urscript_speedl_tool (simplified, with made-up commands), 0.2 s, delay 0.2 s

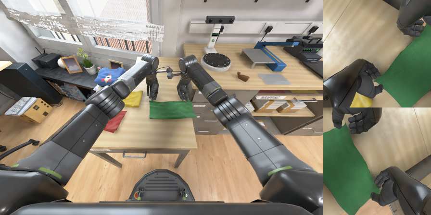R 147 520 464, 33 77 -54, -31 63 71, 27, tips 15 26 124, 21 68 125, 4 68 125, -13 68 122, -28 70 109. L -51 520 469, -13 78 -62, -16 -63 -76, 25, tips 15 -27 124, 21 -67 125, 4 -67 125, -13 -67 122, -28 -69 109. Base. Head 0 49. Camera 1340, 0 80 60, 100 0 0

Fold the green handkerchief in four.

right: speedl(in_tool([0.000, 0.000, 0.000, 0.00, 0.00, 0.00]), a=5)
right: rq_move(164)
right: set_thumb([0.000, 0.000, 0.000])
right: set_index([0.000, 0.000, 0.000])
right: set_middle([0.000, 0.000, 0.000])
right: set_ring([0.000, 0.000, 0.000])
right: set_little([0.000, 0.000, 0.000])
left: speedl(in_tool([0.000, 0.000, 0.000, 0.00, 0.00, 0.00]), a=5)
left: rq_move(165)
left: set_thumb([0.000, 0.000, 0.000])
left: set_index([0.000, 0.000, 0.000])
left: set_middle([0.000, 0.000, 0.000])
left: set_ring([0.000, 0.000, 0.000])
left: set_little([0.000, 0.000, 0.000])
set_base([0.000, 0.000, 0.00])
set_head([0.00, 0.00])
